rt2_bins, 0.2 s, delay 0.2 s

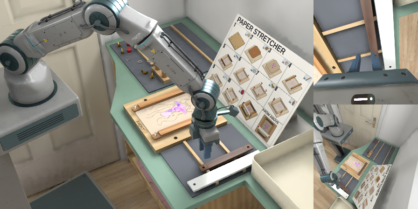R 397 -497 61, -1 0 -100, -31 -95 0, 28. Base. Camera -226 -1227 1065, 41 65 -64, 81 -58 -7

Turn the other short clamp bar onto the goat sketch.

0 127 126 127 128 128 130 191 128 128 128
